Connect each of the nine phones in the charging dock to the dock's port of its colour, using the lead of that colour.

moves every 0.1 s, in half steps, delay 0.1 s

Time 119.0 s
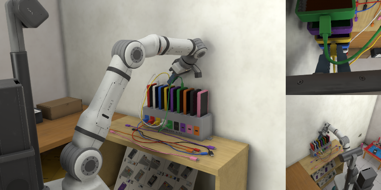C514 R535575604453574549432505427011e491530516

R499488497
hold
hold
hold
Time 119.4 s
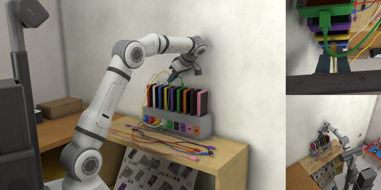C514 R535573604453574548432505427011e491529516

hold
R500494500
R499488502501502498500
R495488504
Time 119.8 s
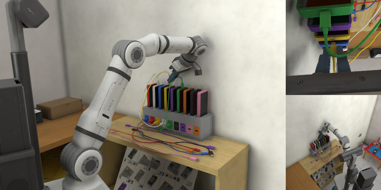C514 R535573604453574548432505427011e491529516

R493494505503502499500
R495500504503502499500
hold
hold
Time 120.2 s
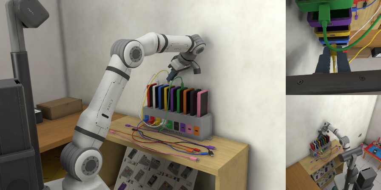C514 R534571604455574550431506428011e490528515

hold
hold
R506496494
R512492486
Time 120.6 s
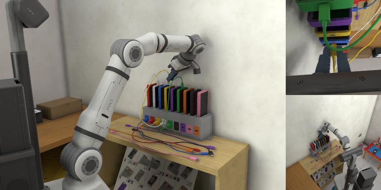C514 R534571604455574550431507428011e490528515

R515488481
R514490483
R509494489
R505498496
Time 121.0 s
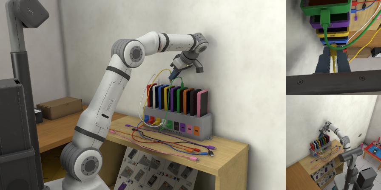C514 R537569601455574550431507428011e491528514

hold
hold
R494502506498500499500
R488506514497500496500
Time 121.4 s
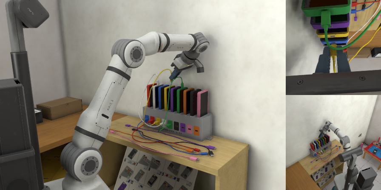C514 R537569601455574550431506428011e491529514

R483508518496500495500
R484508516496500495500
R491504509
hold
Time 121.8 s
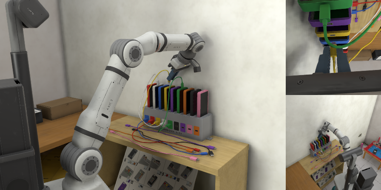C514 R534571604457577548431506428011e489528516

hold
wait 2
R503504499
R505510498
R505514498498500499500
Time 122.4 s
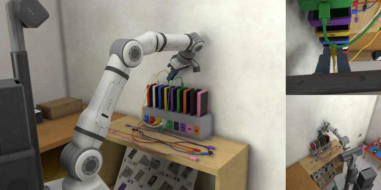C514 R534571604457577548431507428011e490529516

R504514497
R501512498
R500512500
R498512499499498502500
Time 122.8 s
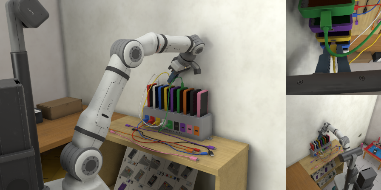C514 R535574604458577547431506428011e490529516

R498512499
R498512499499498502500
R497512501497498501500
R497512501
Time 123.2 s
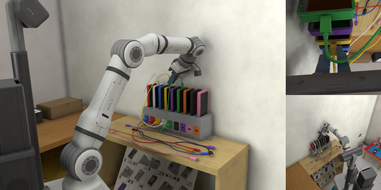C514 R535575604457577547432506427011e490529516

hold
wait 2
R500508500
R500512500
R499516502
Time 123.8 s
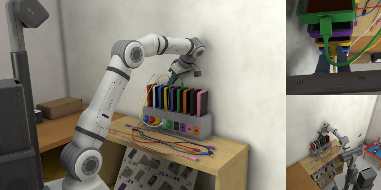C514 R535576604456577546432505427011e491529516

R497520501
hold
hold
R499514502
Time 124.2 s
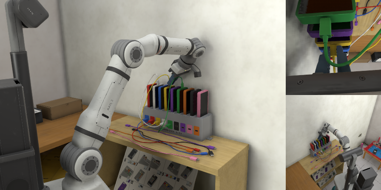C514 R535576604456576548432506427011e491529516

R500510500
R500508500
R498506499
hold
hold
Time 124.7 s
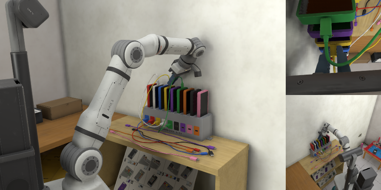C514 R535576604456577546432505427011e491529516

R498494499
R499486497
R501484498
R501492498
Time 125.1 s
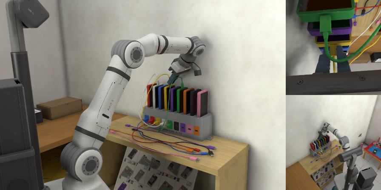C514 R535575603456577546432505427011e491529516

hold
hold
hold
R499506502
R499514502500500500510
